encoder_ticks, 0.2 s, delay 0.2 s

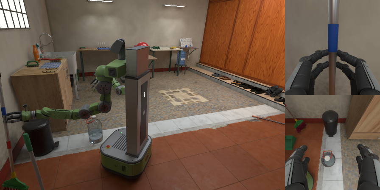R joints 22 -14 76 73 92 -138 100, 547 -222 713, 49 45 -74, 67 -74 0, 126, tips 18 -74 147, 18 74 147, -18 74 147, -18 -74 147. L joints 28 2 57 38 81 31 -18, 647 623 727, 58 81 11, 81 -56 -14, 14, tips 18 15 146, 18 -15 146, -18 -15 146, -18 16 145. Torso joints 339. Base. Camera -627 1172 1347, 34 -86 -39, -92 -38 2
2300,1886,2911,2873,3098,475,3184,126,18,-74,147,18,74,147,-18,74,147,-18,-74,147,2364,2068,2699,2476,2969,2397,1848,14,18,15,146,18,-15,146,-18,-15,146,-18,16,145,339,0,0,2048

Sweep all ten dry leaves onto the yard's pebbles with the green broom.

2300,1886,2910,2874,3098,475,3183,126,19,-74,147,18,74,147,-18,75,147,-18,-74,147,2409,1892,2845,2515,3098,2179,1856,0,18,-11,133,20,22,124,-16,21,126,-16,-19,125,339,0,0,2048
